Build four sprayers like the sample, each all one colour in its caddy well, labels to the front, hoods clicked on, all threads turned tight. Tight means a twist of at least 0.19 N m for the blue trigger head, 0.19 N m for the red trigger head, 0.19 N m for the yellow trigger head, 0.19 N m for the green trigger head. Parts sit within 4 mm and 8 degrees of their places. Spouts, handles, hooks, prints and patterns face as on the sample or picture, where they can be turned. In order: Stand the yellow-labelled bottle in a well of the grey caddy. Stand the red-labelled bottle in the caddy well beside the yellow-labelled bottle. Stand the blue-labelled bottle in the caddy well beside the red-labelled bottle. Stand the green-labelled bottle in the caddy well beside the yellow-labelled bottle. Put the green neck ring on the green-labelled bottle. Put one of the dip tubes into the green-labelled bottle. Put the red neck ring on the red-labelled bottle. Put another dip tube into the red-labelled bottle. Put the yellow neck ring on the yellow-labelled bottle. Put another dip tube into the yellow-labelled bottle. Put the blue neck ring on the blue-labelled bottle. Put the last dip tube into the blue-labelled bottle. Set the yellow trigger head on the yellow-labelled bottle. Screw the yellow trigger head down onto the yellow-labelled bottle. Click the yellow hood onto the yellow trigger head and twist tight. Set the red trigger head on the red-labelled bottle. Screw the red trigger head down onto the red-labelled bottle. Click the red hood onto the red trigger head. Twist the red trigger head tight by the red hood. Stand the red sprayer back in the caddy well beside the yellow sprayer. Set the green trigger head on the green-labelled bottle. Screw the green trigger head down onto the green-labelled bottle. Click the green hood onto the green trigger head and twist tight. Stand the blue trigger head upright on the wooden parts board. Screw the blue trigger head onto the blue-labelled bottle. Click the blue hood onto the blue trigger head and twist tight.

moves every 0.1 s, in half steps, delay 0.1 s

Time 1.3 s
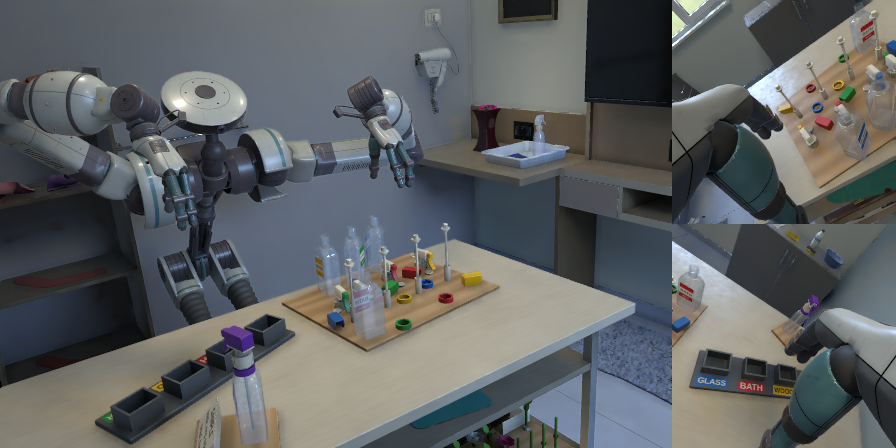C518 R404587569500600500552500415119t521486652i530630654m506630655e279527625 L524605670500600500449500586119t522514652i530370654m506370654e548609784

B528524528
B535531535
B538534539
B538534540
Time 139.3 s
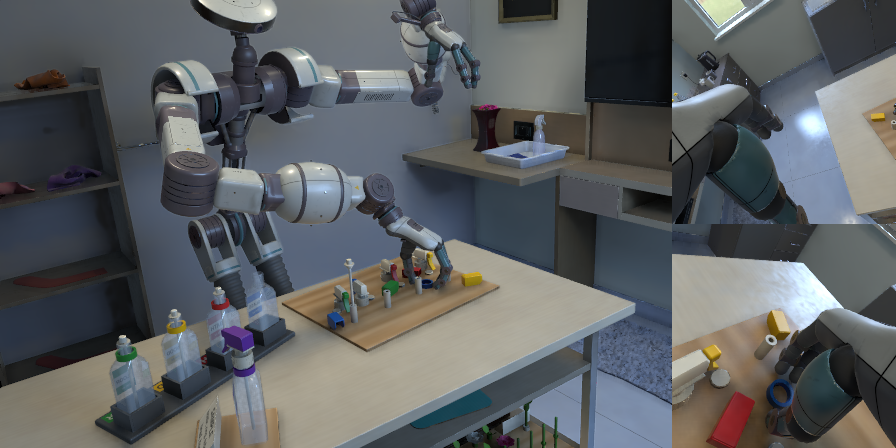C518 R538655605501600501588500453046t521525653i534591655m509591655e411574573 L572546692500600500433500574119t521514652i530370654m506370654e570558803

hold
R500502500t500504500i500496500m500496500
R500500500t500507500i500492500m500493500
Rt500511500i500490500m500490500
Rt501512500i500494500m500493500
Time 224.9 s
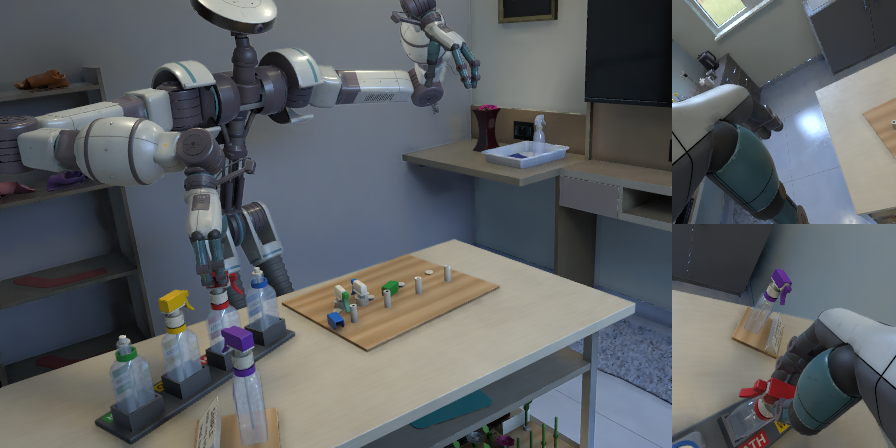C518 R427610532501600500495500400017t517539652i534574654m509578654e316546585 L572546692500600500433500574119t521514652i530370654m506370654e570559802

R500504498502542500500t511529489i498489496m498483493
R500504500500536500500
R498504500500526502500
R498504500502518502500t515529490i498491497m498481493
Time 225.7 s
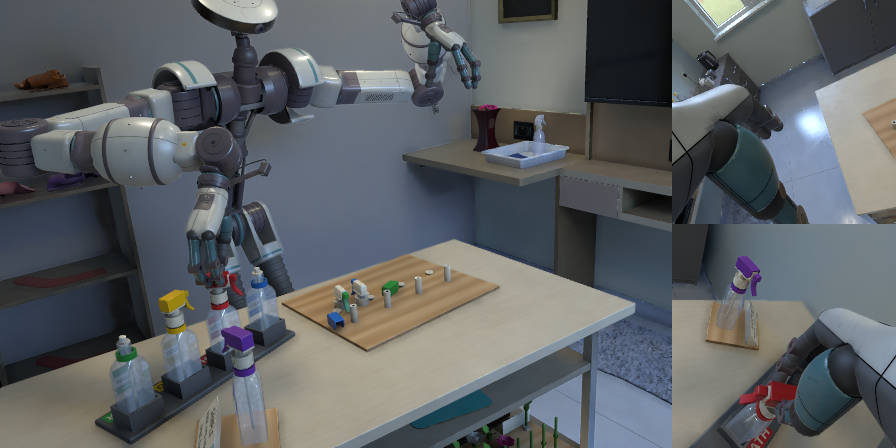C518 R427610532501600499469499405017t514538652i533572654m509579655e323547581 L572546692500600500433500574119t521514652i530370654m506370654e570559802

Rt517530489
R500500500502500500500t509516496i499495498m500490496
R498500500502494500500t499500500i500499500m500499500
R498500500500492498500t500499500i500501500m500501500
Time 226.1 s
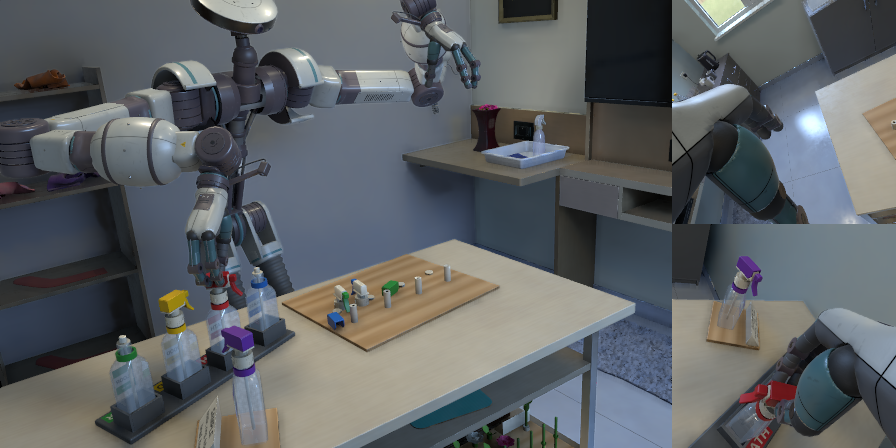C518 R427610532501600500470500405018t515538652i532573654m509579655e322547581 L572546692500600500433500574119t521514652i530370654m506370654e570559802

R500500500500490500500
R500500500500488500500
R500500500500488500500
R500500500500492498500
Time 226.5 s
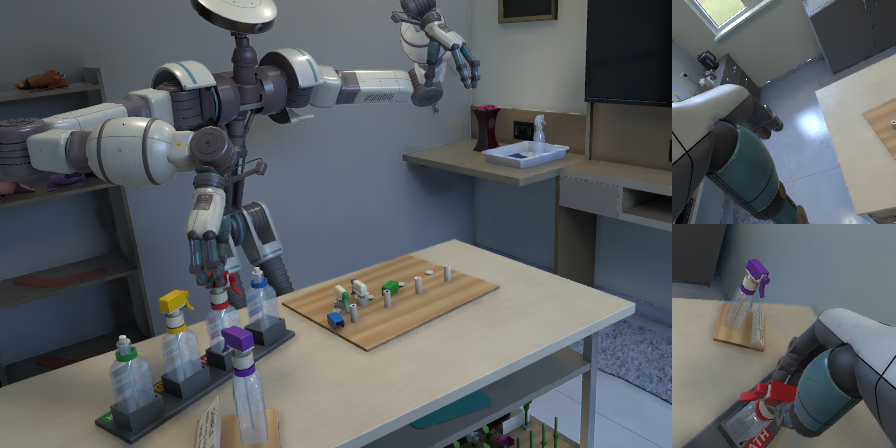C518 R427610532501600500477500403022t514536652i533575654m509580655e320547582 L572546692500600500433500574119t521514652i530370654m506370654e570559802

R500500500500496500500
R500488500500498500500
R500464500
R502448502t501502499
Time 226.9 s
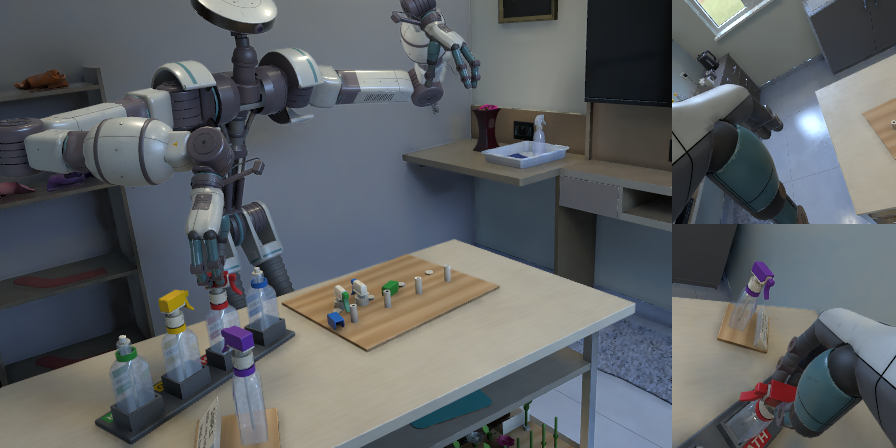C518 R427610531501600500481500402022t514536652i533575654m509580655e319547583 L572546692500600500433500574119t521514652i530370654m506370654e570559802

R506448506500496500500
R518466514500486500500i500498499
R531492525500470500500t507500501i501501500m500498500
R551512539500454500500t507502501i501500500m500498499
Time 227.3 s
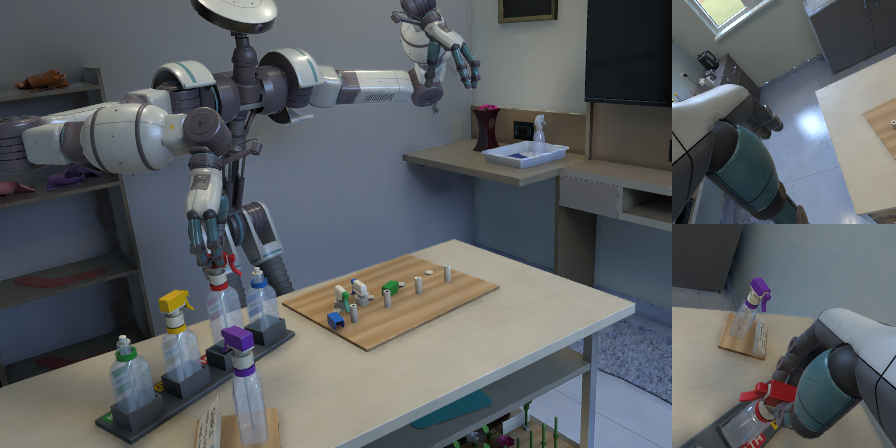C518 R429600533502600500486500401021t514536652i533575654m509580655e319545584 L572546692500600500433500574119t521514652i530370654m506370654e570559802

R565520554500442500500t505507500i500498500m500496499e500498500
R575524560500434500500t501511498i499495499m500495498
R578528564502430498500t500509498m500497499
R580536564502428498500t499507498
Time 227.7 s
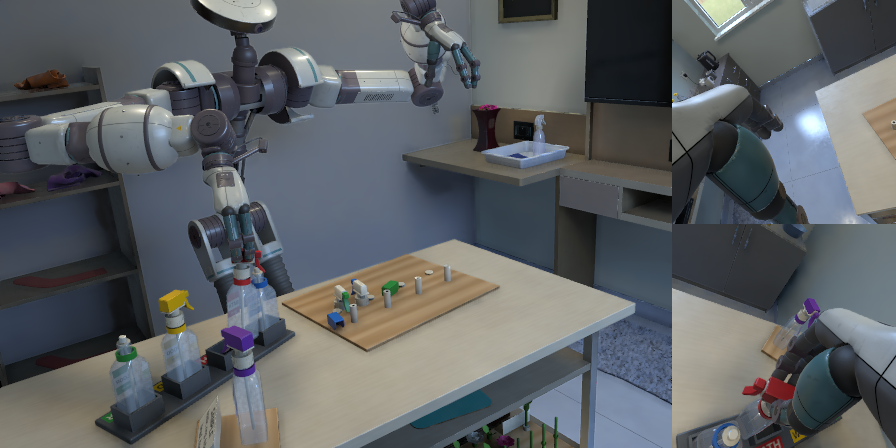C518 R441603543501600499525499403020t520537653i534576655m509577654e319545583 L572546692500600500433500574119t521514652i530370654m506370654e570559803

R578536564502428498500t499505499i500497500m500499501
R580534564502428498500t500504499e524506485
R580534566502430498500t502503499i500499499m500499500e539504479
R580534566502430498500
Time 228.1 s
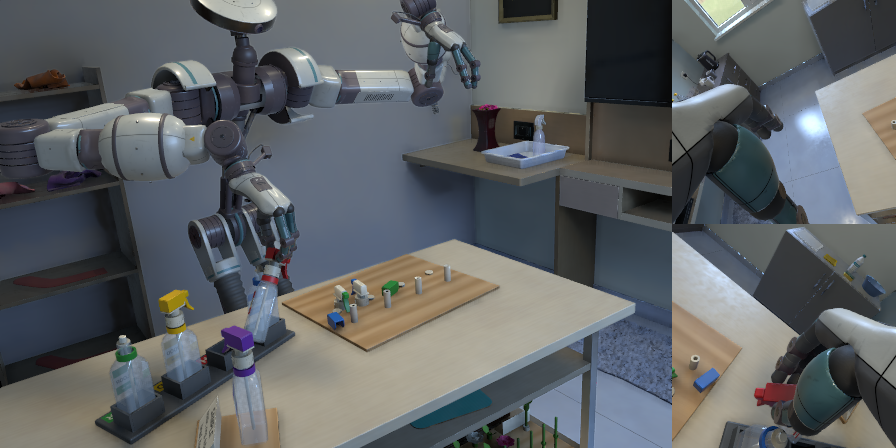C518 R458610556500600500569500428021t518536653i534575655m509579655e324548580 L572546692500600500433500574119t521514652i530370654m506370654e570559802

R580536566502430498500t502502500
R580538564502430498500i500499500
R578544562502430498500t500503500i500498500
R576550562502430498500e579518472
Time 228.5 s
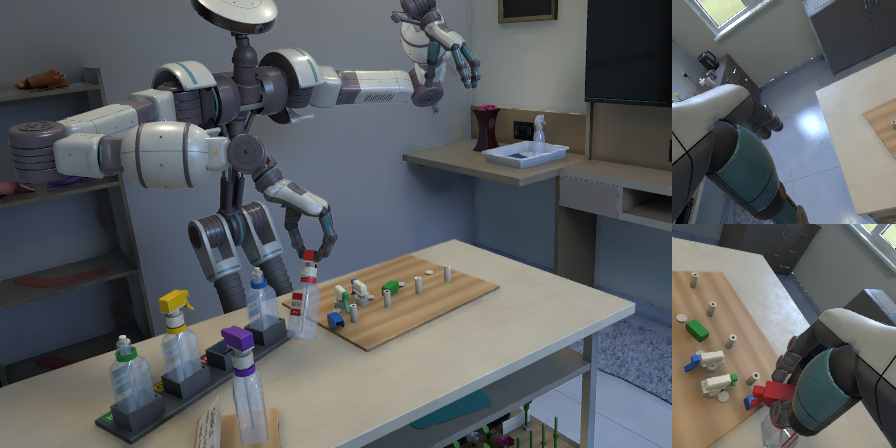C518 R474617570500600500596500471021t520536653i534576654m509578654e336550575 L572546692500600500433500574119t522514652i530370654m506370654e570559802

R577554560502432498500e591518472
R573556558502438498500t500502500
R565562552502444500500t500501500
R549558541500456500500i500501500m500499500
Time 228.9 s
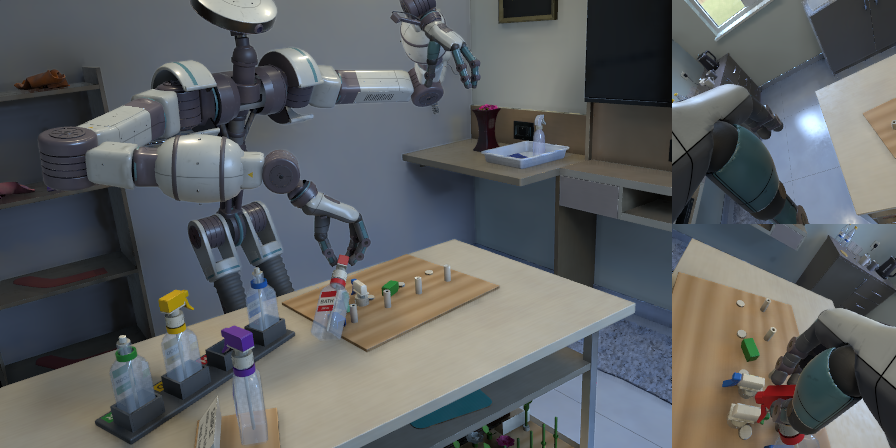C518 R490628582501600501598499518019t520537653i534574654m509579654e354554569 L572546692500600500433500574119t521514652i530370654m506370654e570559802

R531554527500470500500t501500499
R516542514502484498500t501501499i500500501m500497499
R506516504t501501500i500499500
hold
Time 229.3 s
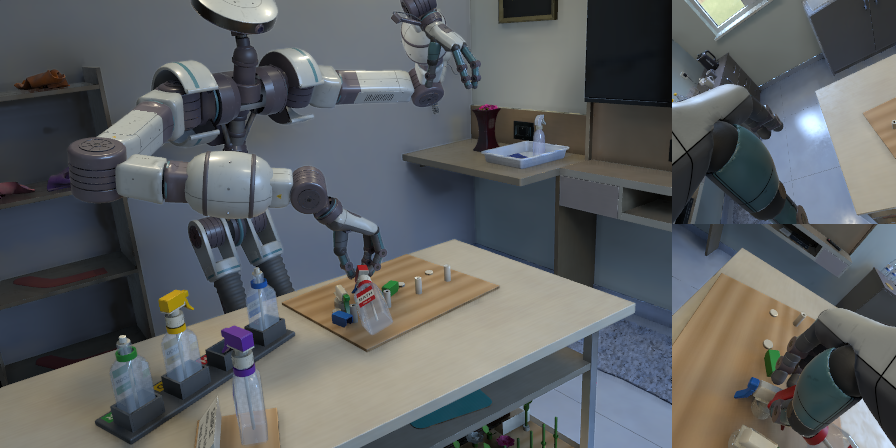C518 R498638588500600501591499541020t521537653i534575655m509579655e366561568 L572546692500600500433500574119t521514652i530370654m506370654e570559802

hold
R500500502
hold
hold
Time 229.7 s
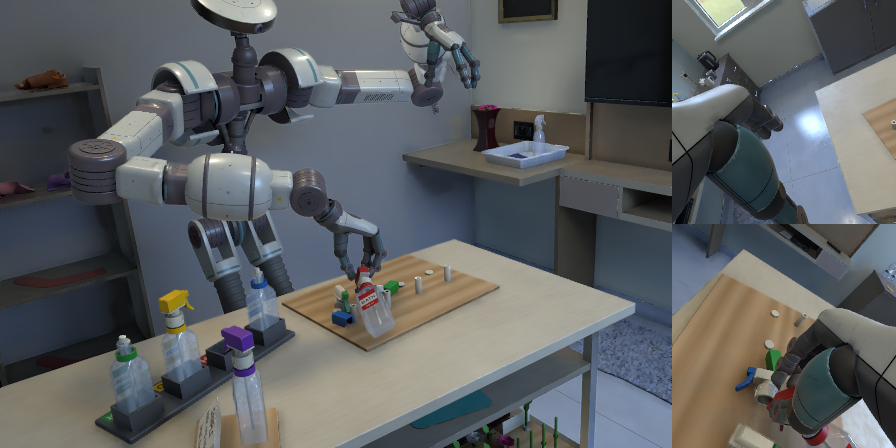C518 R498638588501600501591499541019t521537653i534574654m509578654e366561568 L572546692500600500433500574119t521514652i530370654m506370654e570559802

hold
hold
R500500498
R502500496
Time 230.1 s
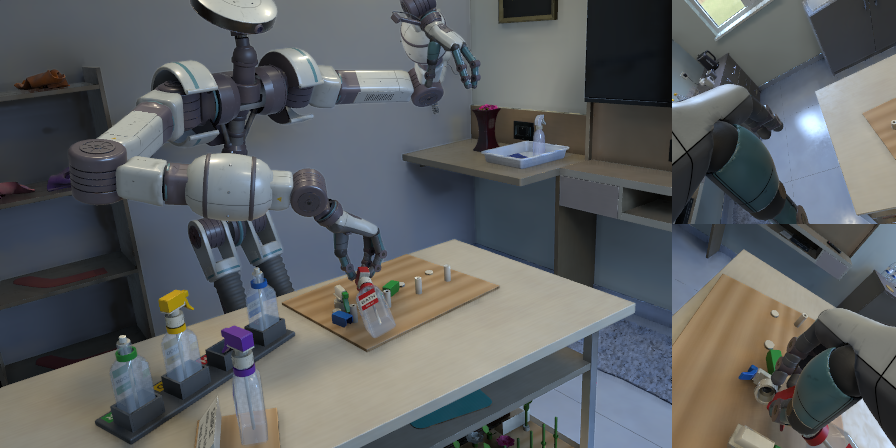C518 R498638588501600501591499541019t521537653i534574654m509578654e366561568 L572546692500600500433500574119t521514652i530370654m506370654e570559802

R504498492
R504498488
R504498482
R507500478e508494498
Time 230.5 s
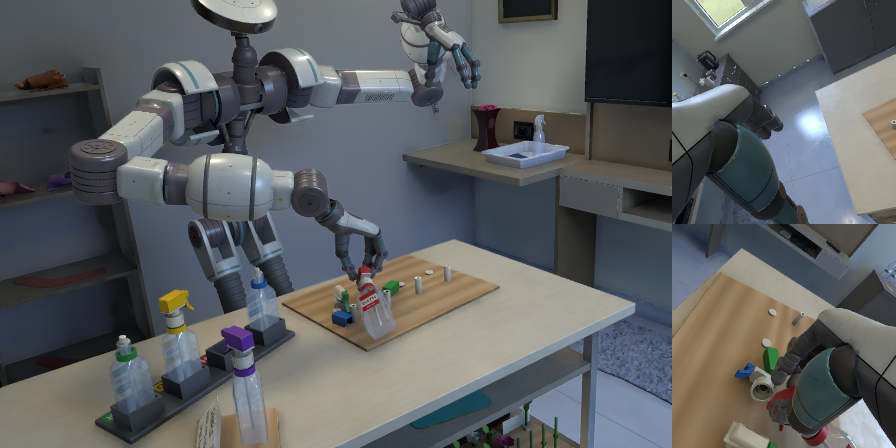C518 R499638586501600501591499541019t521537653i534574654m509578654e366562568 L572546692500600500433500574119t521514652i530370654m506370654e570559802

R509500472
R511502470498500500500
R511504468
R513502468
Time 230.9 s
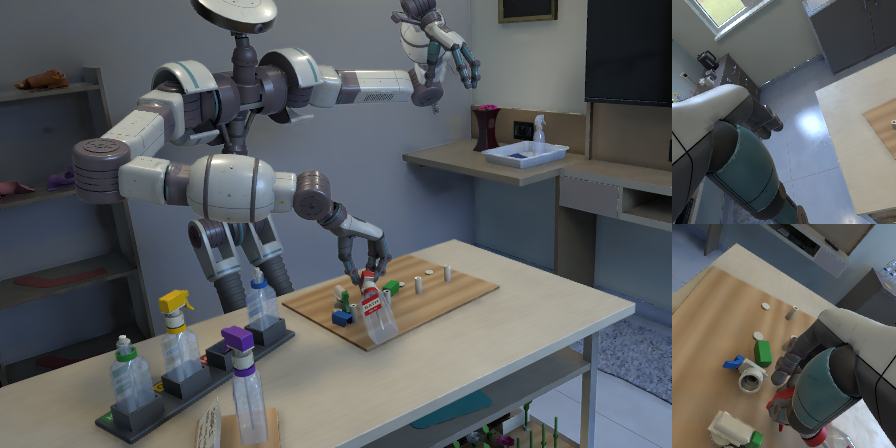C518 R501639581501600501591499541019t521537653i534574654m509578654e368561567 L572546692500600500433500574119t521514652i530370654m506370654e570559803

R511502466
R511504468498500500500
R509506470496500500500
R511506470
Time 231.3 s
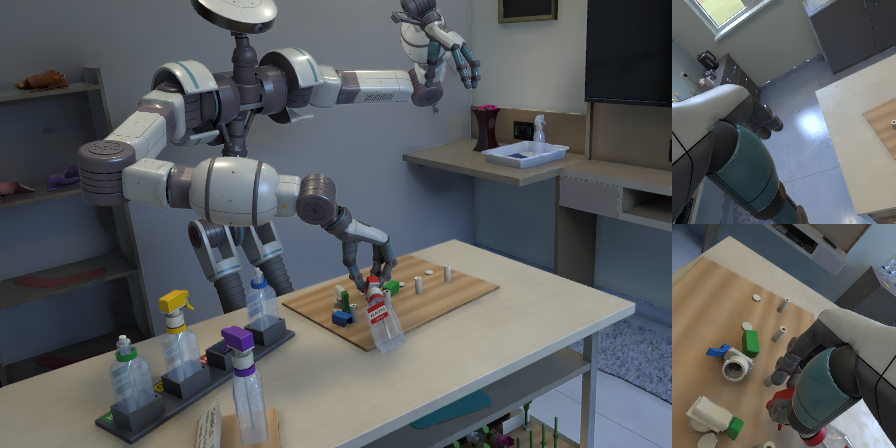C518 R503639574501600500591499541019t521537653i534574654m509578654e371562567 L572546692500600500433500574119t522514652i530370654m506370654e570559802

R509508474496500498500
R509508476496500498500
R507508480496500500500e510496498
R506508482496500500500
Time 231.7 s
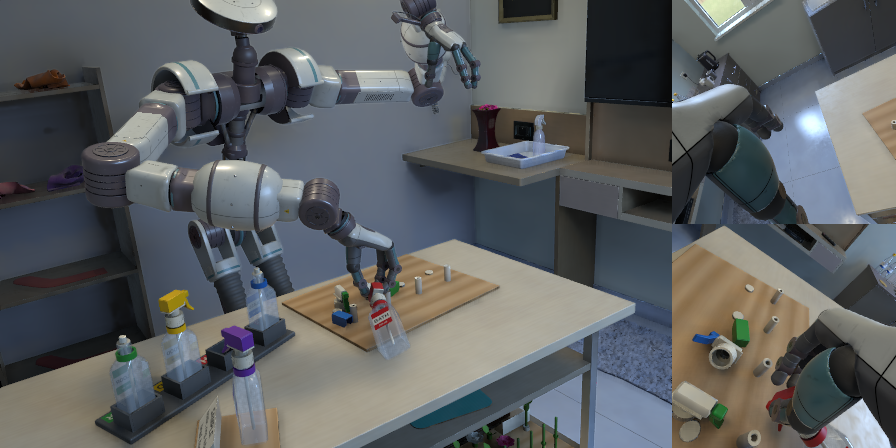C518 R505641568502600498591499541019t521537653i534574654m509578654e373564567 L572546692500600500433500574119t521514652i530370654m506370654e570559803

R504510486496500500500
R502512492496500500500
R502508496496500498500
R500506498496500498500
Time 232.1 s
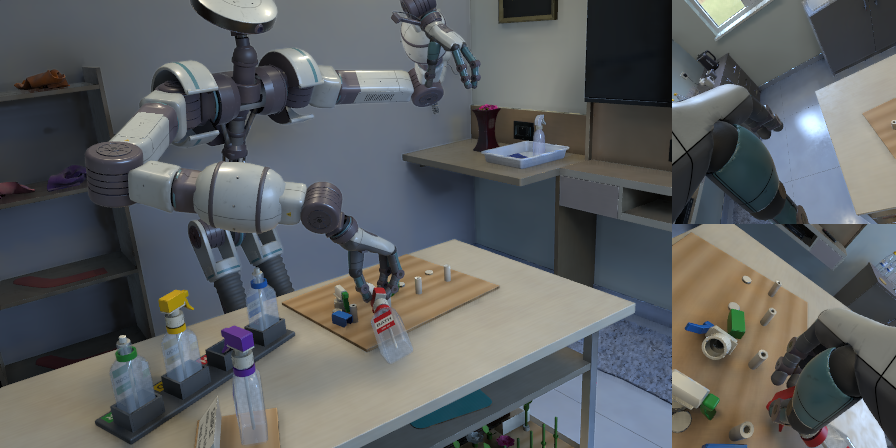C518 R506643566502600495591500541019t521537653i534574654m509578654e374564567 L572546692500600500433500574119t521514652i530370654m506370654e570559802

hold
R500500500
hold
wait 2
Rt499500500m500499500
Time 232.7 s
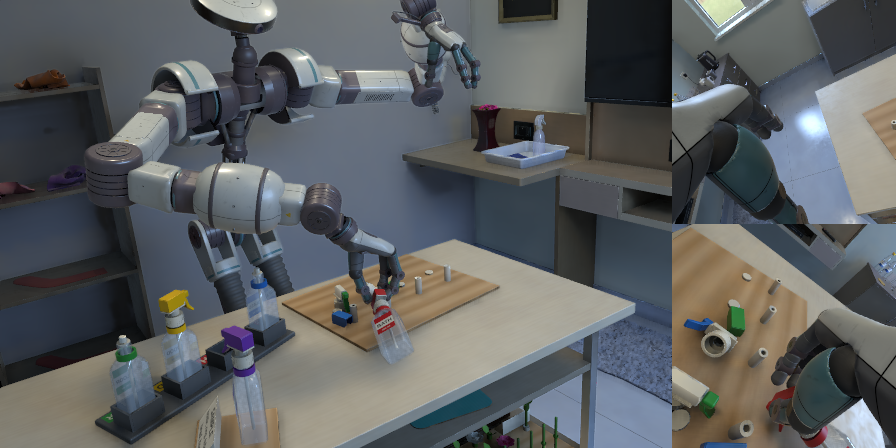C518 R506643565502600494591500541019t521537653i534574654m509578654e374564567 L572546692500600500433500574119t521514652i530370654m506370654e570559802

Rt500499500i500501500m500501500
hold
Rt500498500i500502500m500502500
Rt500498500i500502500m500502500
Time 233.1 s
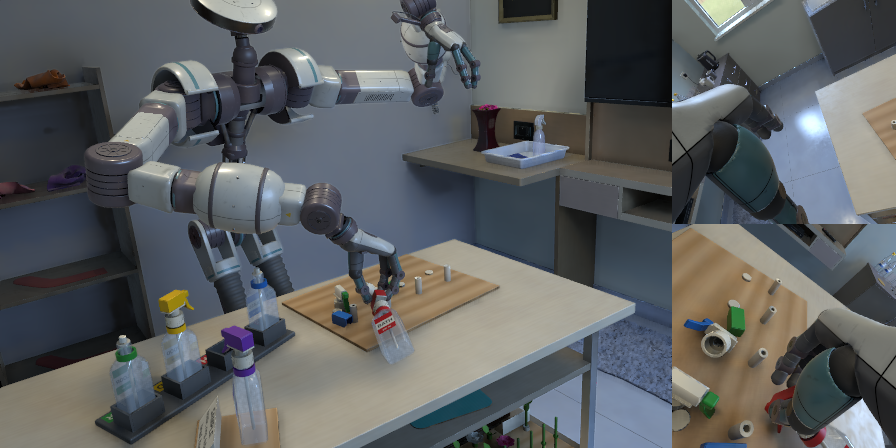C518 R506643565502600494591500541021t521536653i534574654m509579655e374564567 L572546692500600500433500574119t521514652i530370654m506370654e570559802

Rt500496500i500505500m500504500
Rt500497500i500504500
hold
Rm500501500
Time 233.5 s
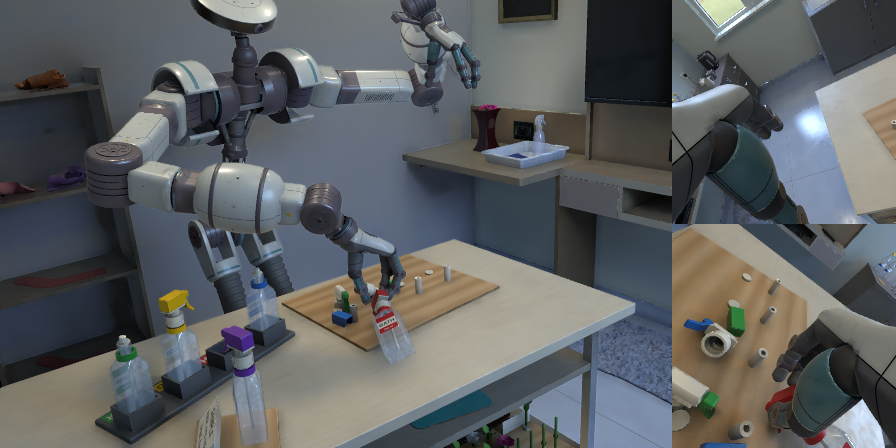C518 R506643565502600494591500541029t521532653i534579654m509584655e374564567 L572546692500600500433500574119t521514652i530370654m506370654e570559802

R498500502500506500500
R496500504498516498500
R494502504494522498500
R494502504490524496500
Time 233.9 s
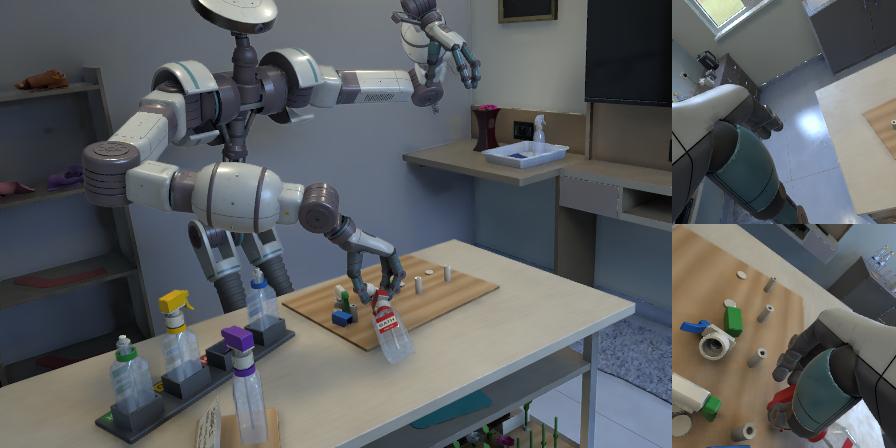C518 R505644566503600493594500535030t521532653i534579654m510584655e373563567 L572546692500600500433500574119t521514652i530370654m506370654e570559802

R496502506486524496500
R500502508482524496500e490486500
R502502510476524495500
R504504510474524497500
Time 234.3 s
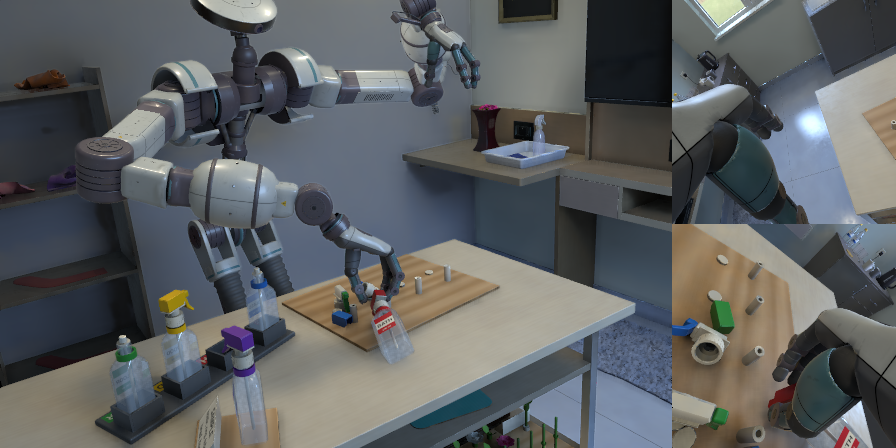C518 R505644567503598482598500518030t521532653i534579654m510584655e369561567 L572546692500600500433500574119t521514652i530370654m506370654e570559803

R502506508472518497500
R504504502468506499500i500501500
R502504500466498501500
R502506500466496501500
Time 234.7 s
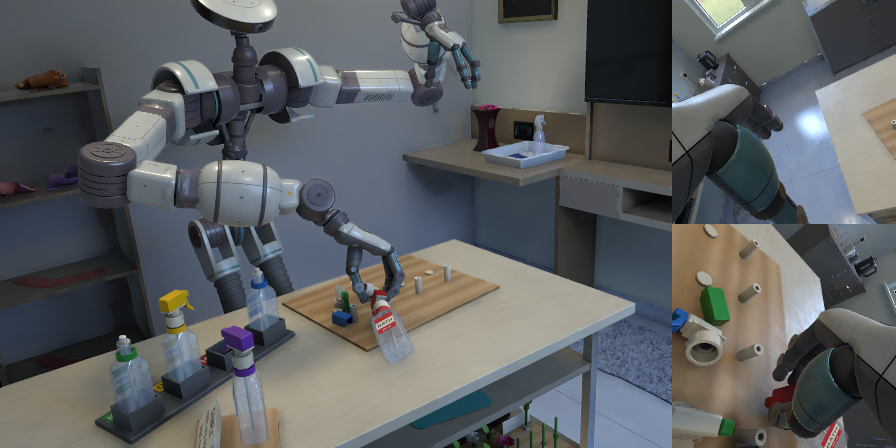C518 R505645567501592461600502508030t521532653i534580654m510584655e370564568 L572546692500600500433500574119t521514652i530370654m506370654e570559803

R500506498466498501500
R500506498466498501500e512516500
R500506496468496501500
R502504496470496501500
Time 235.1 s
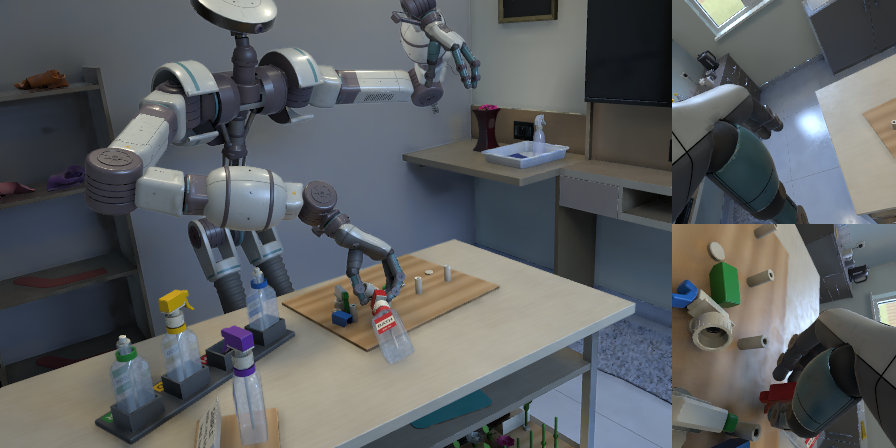C518 R505646566502580440599505509030t521532653i534580654m510584655e372567568 L572546692500600500433500574119t521514652i530370654m506370654e570559803

R502504496472498501500
R502506498474498499500
R500506498478498499500
R500504498482498502500
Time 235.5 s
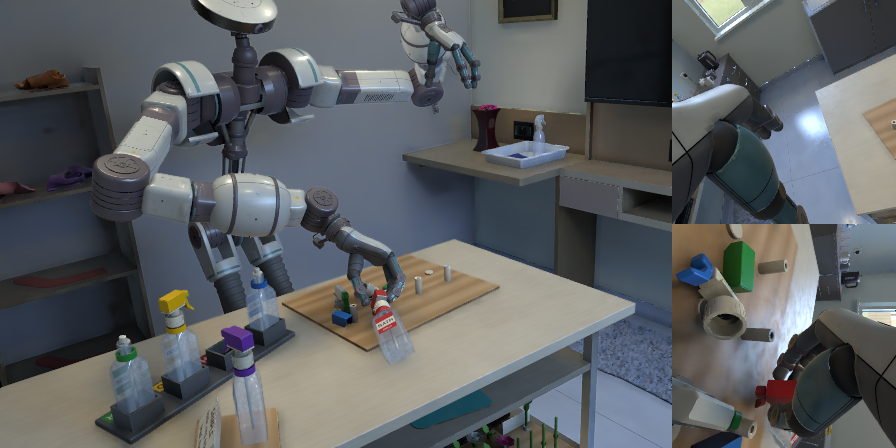C518 R506646564503567426599507510030t521532653i534580654m510584655e375571569 L572546692500600500433500574119t521514652i530370654m506370654e570559802

R500502498486498502500
R500502500492498500500
R500502500496500500500
hold
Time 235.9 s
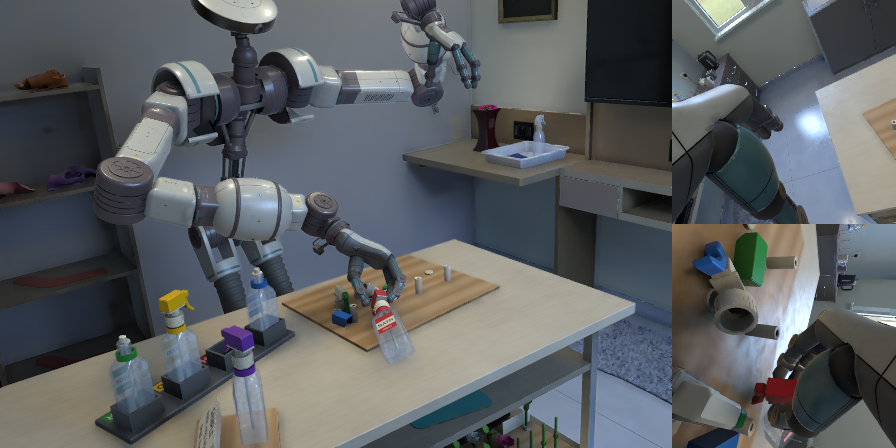C518 R506646564503561421599508511030t521532653i534580654m510584655e376573569 L572546692500600500433500574119t521514652i530370654m506370654e570559802

hold
hold
R502498498498494510500t500504500i500498500m500496500
R502498496498490518500t500508500i500496500m500492500
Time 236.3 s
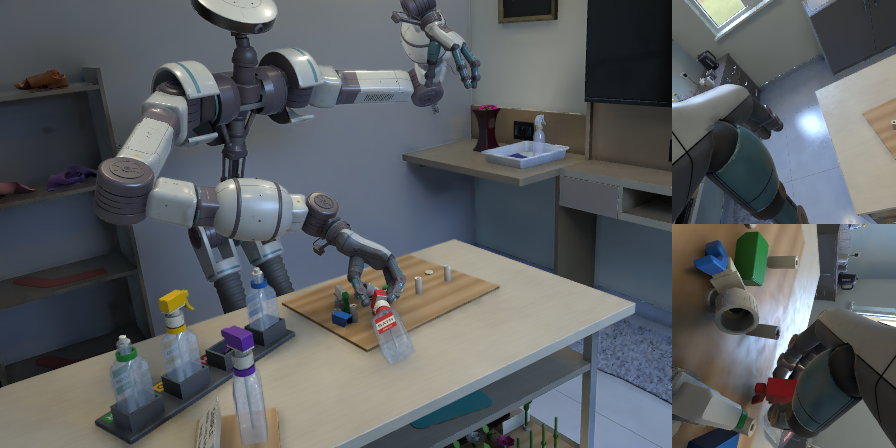C518 R506646564503561421599509511030t521532653i534580654m510584655e376574569 L572546692500600500433500574119t521514652i530370654m506370654e570559802

R504496496497490520500t500506500e522466493
R502496496500494516500t500505500i500496501m500494500
R502496498500496510500t501506498i500498499m499497498
Rt502518495i499493498m499492496
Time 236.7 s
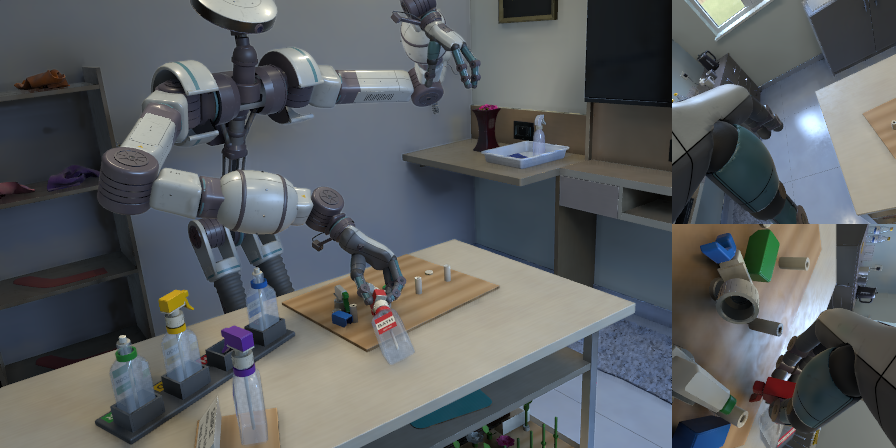C518 R506645563500559420596522516021t521537654i534577655m510578656e380568568 L572546692500600500433500574119t521514652i530370654m506370654e570559803

Rt503528490i498489496m499488494
Rt503529489i498487495m499486494
Rt503529489i498485495m499485494
hold
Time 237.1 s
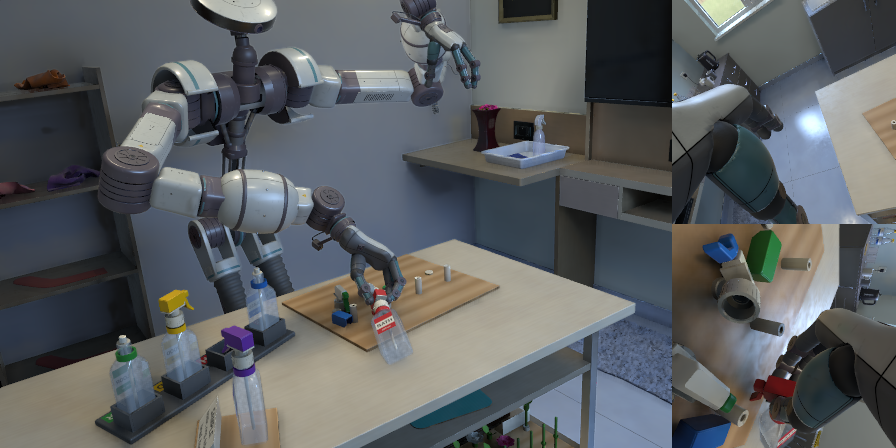C518 R506646563500560420596522517018t522540653i534577654m509578655e380567568 L572546692500600500433500574119t521514652i530370654m506370654e570559803

hold
Ri497485495m498484493
hold
R498492500502500500500
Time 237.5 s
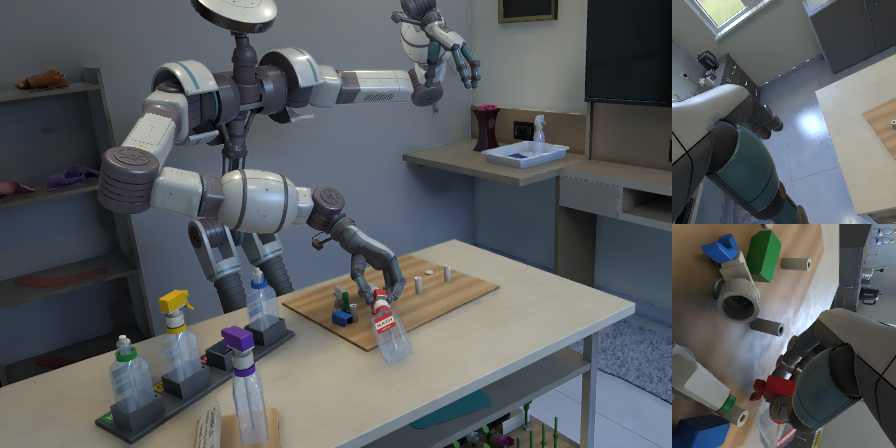C518 R506646563500560420596522517018t522540653i534577654m509578655e380567568 L572546692500600500433500574119t521514652i530370654m506370654e570559803

R498482500504500500500
R498470498508500500500
R498462496514500502500
R494450494520500503500
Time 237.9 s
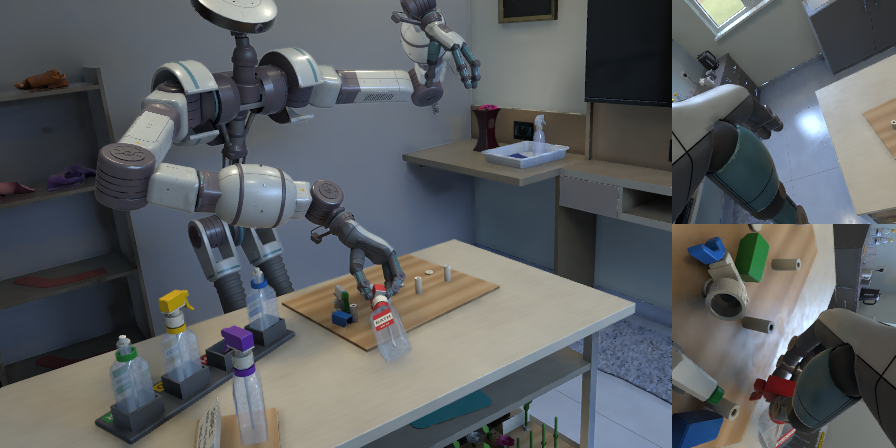C518 R506642563500563422596522518018t522540653i533577654m508578655e379565567 L572546692500600500433500574119t521514652i530370654m506370654e570559803

R492442490526500503500
R492434488530504505500e480442493
R494426482534506505500e484440494
R499422476538510503500e488444496
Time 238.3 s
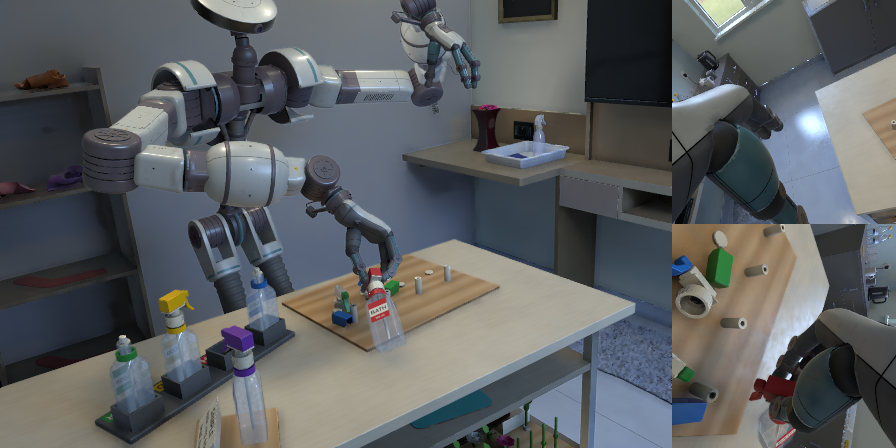C518 R504629561498577436596520521018t522540653i533577654m508578655e374556566 L572546692500600500433500574119t522514652i530370654m506370654e570559803

R497422470540516503500t502529490
R495418462542522501500
R489422454544526499500
R481428446546528497500
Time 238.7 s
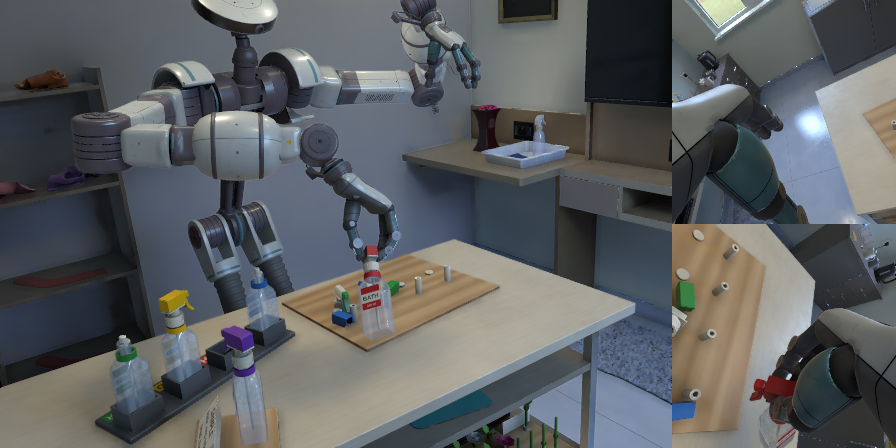C518 R503614556491592461598516515018t521539653i533577654m508578655e372546566 L572546692500600500433500574119t521514652i530370654m506370654e570559802

R472432439546532495500t502528490m500485494e476482503
R458440435544536493500e464488505
R446448433542540489500e452496507
R432464432540542487500e436506510
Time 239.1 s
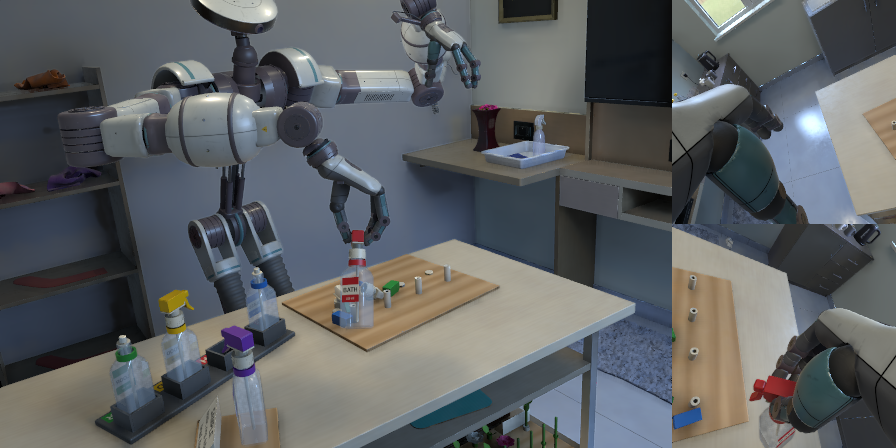C518 R496600545490599496599509496018t521539653i533577654m510578655e366543566 L572546692500600500433500574119t521514652i530370654m506370654e570559803

R420468432538546485500t501527490i498486495m498486493e422508516
R407476440534548483500e405508524
R397486447528548481500e389508533
R389494457522550481500e379508543
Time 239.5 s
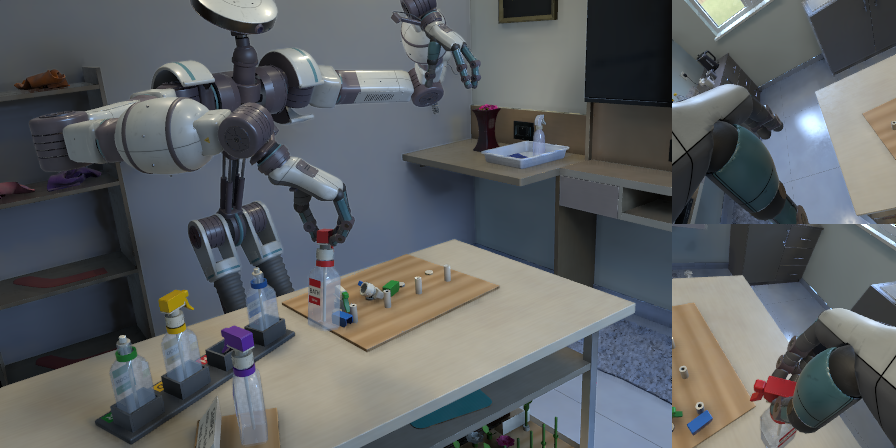C518 R480594532506597524593503465018t521539653i533577654m509578654e350544569 L572546692500600500433500574119t521514652i530370654m506370654e570559803

R387498467518550482500e379504551
R390500479514550484500t502528490m500485494
R396506489510550486500
R406512500506550490500
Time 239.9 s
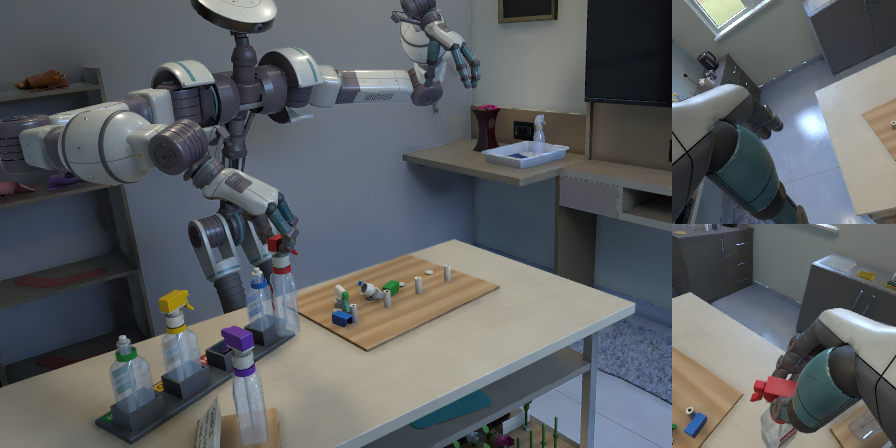C518 R457594527528591530575499433018t521539653i533577654m509578655e325545580 L572546692500600500433500574119t521514652i530370654m506370654e570558803

R418510508504550494500
R430510514502548498500
R440512514500544500500
R450510515500540502500
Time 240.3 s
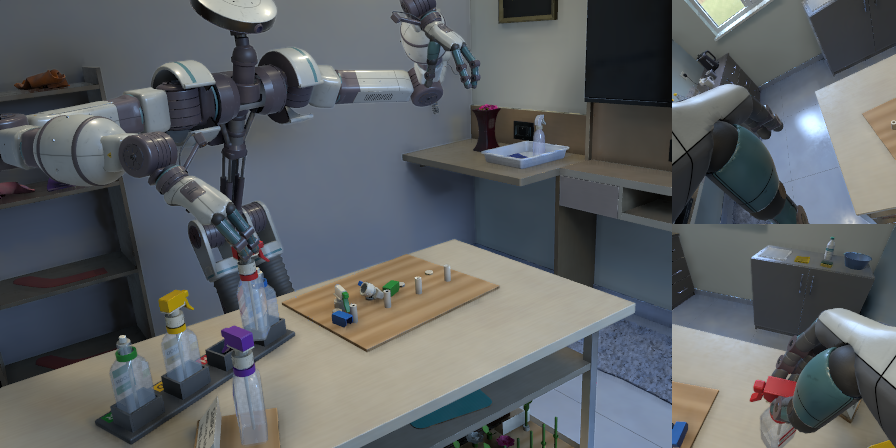C518 R441596528541589520547498412018t521539653i533576654m510578655e306544592 L572546692500600500433500574119t521514652i530370654m506370654e570559803

R458506513498538502500
R462504513498536502500
R466508513500534502500t502527490
R472510511500530500500
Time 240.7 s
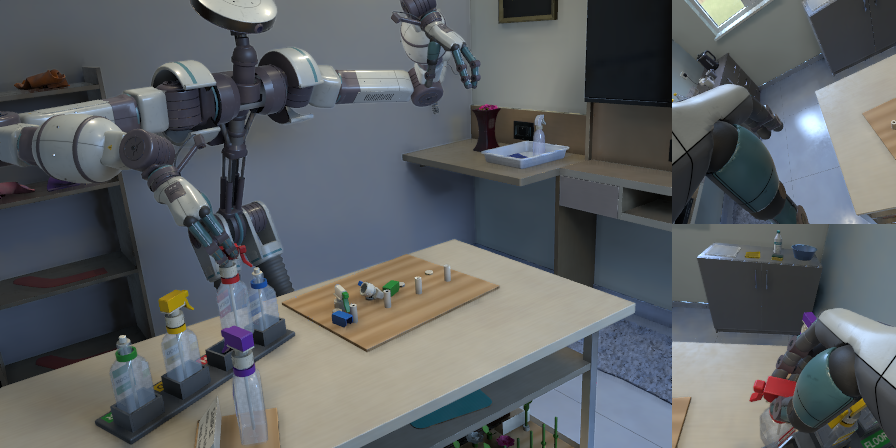C518 R432598530543590507521498402018t521539653i534576654m510578655e298544600 L572546692500600500433500574119t521514652i530370654m506370654e570559803

R478508509500524500500
R482508508500520500500
R486508506500516500500
R492508506500510502500
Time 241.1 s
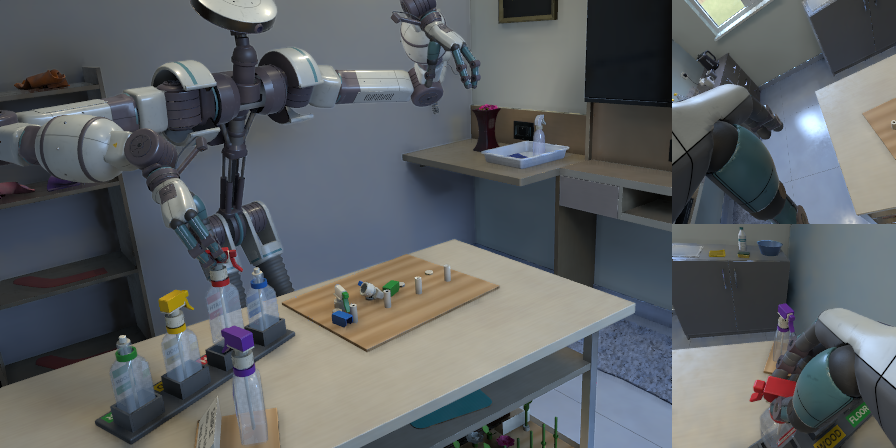C518 R427600532545589500504498400018t521539653i533576654m510578655e296543602 L572546692500600500433500574119t521514652i530370654m506370654e570559803

R496508504500506502500
hold
hold
R500500500
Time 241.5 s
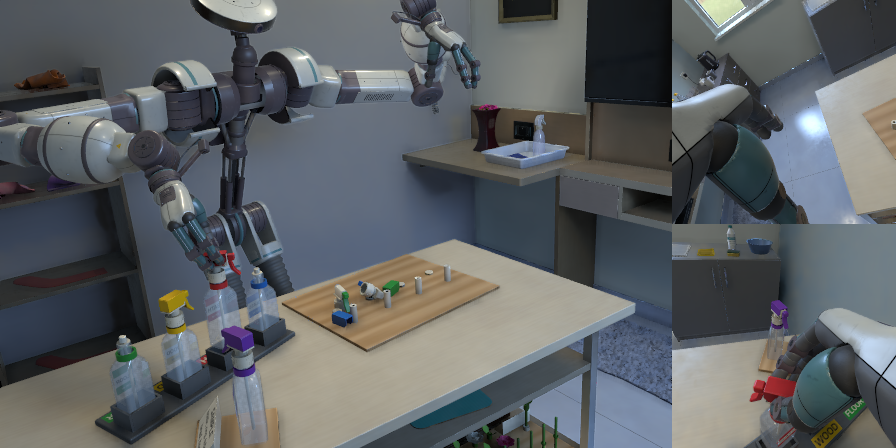C518 R426601532544590498500498400018t521539653i534576654m510578655e295543603 L572546692500600500433500574119t521514652i530370654m506370654e570559803

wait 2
R498502500502502500500
R496506500504504500500
R496508500506504500500
R496508500506504500500
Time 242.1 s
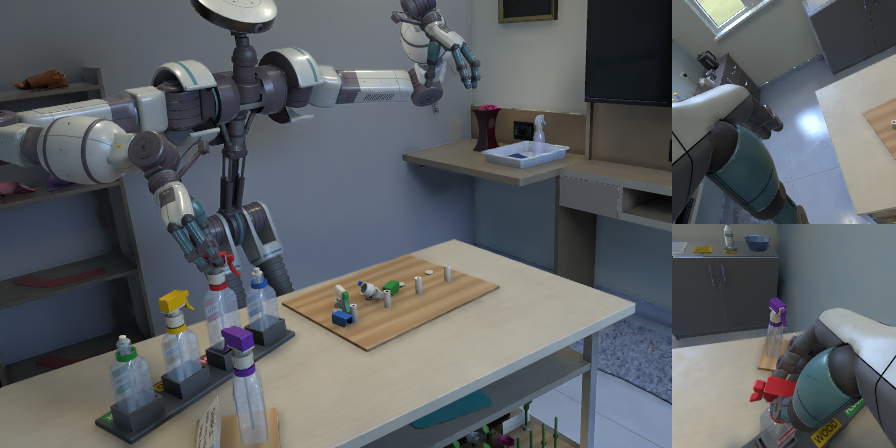C518 R426602532544590499498500400018t521539653i534576654m510578655e296543602 L572546692500600500433500574119t521514652i530370654m506370654e570559803

R498508500
R500510500
R500512500
R500512500
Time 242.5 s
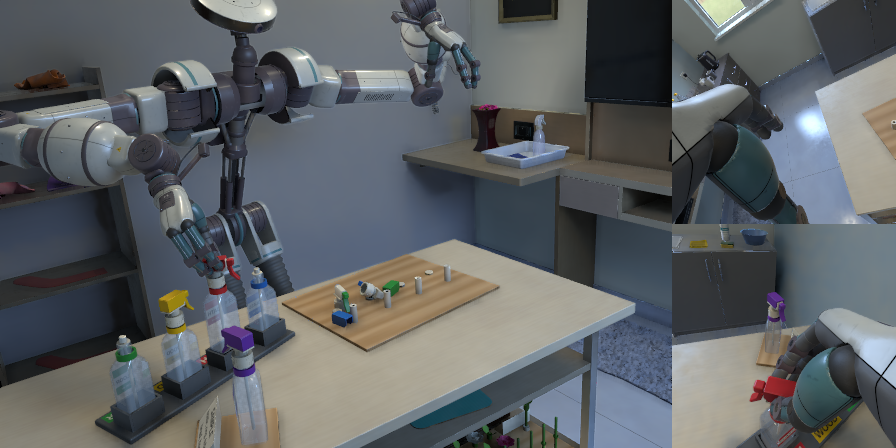C518 R426604532544590500497502400018t521539653i534576654m510578655e296544602 L572546692500600500433500574119t521514652i530370654m506370654e570559803

R500512500t503527491m498485494
R500510500
R500510500
R500512502
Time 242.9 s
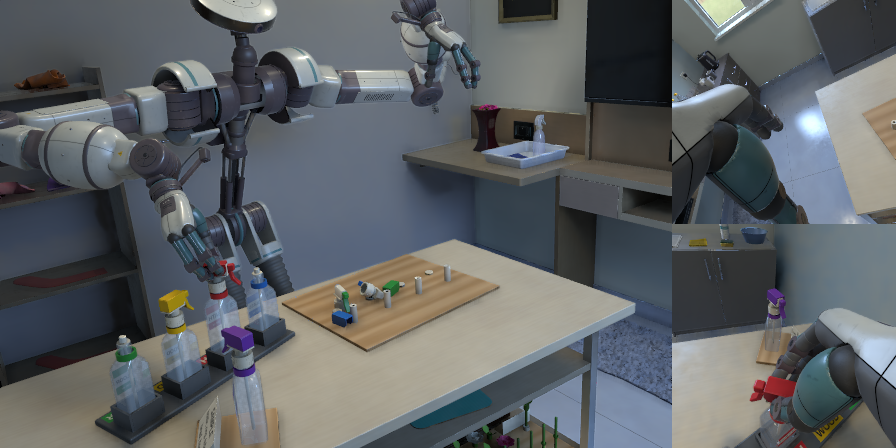C518 R426606532544590500497502400018t521539653i533576654m509578655e296544602 L572546692500600500433500574119t521514652i530370654m506370654e570559803

R500512502
R500510500
R500510500
R500512500
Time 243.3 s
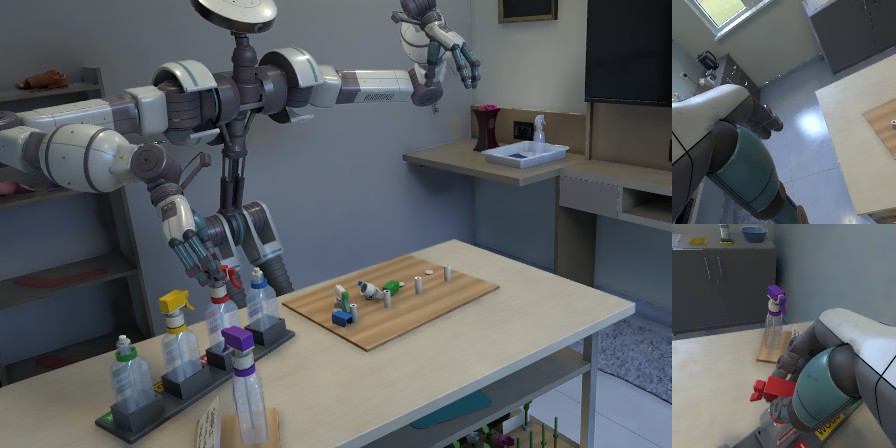C518 R426609532544590500497502400018t521539653i533576654m509578655e296544601 L572546692500600500433500574119t521514652i530370654m506370654e570559803

R500512500
R498510500
R498510500
R500512500
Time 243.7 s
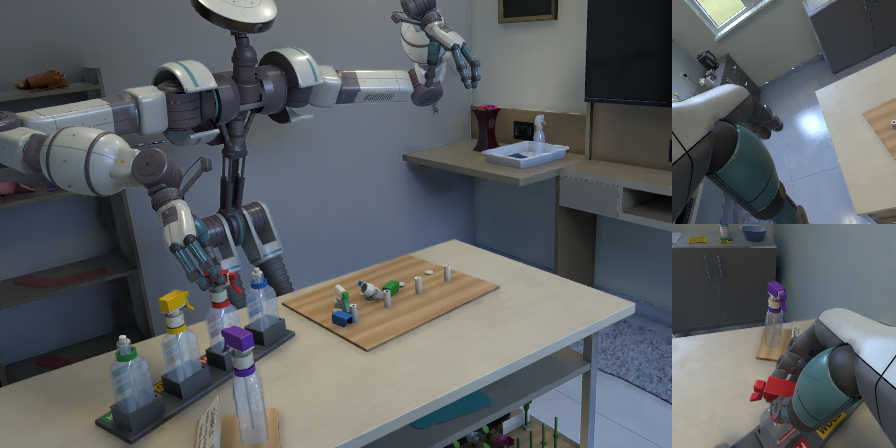C518 R426611532544590500497502400018t521539653i533576654m509578655e297544601 L572546692500600500433500574119t521514652i530370654m506370654e570559803

R500510500
R500508502
R500500500
hold
